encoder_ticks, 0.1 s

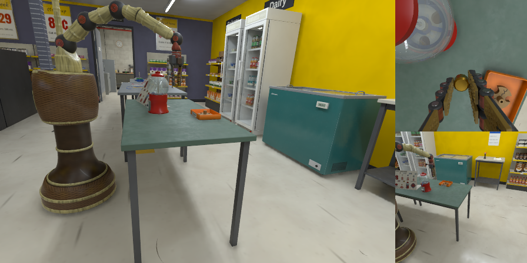R joints 28 49 12 57 0 62 51, 717 -366 960, 0 0 -100, 98 19 0, 26. Torso joints 252. Base. Camera 297 -1725 1050, 38 87 -29, 92 -39 4
2369,2609,2185,2692,2050,2749,2625,26,252,0,0,2048

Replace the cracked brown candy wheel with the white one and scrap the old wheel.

2352,2599,2171,2685,2050,2781,2539,15,252,0,0,2048
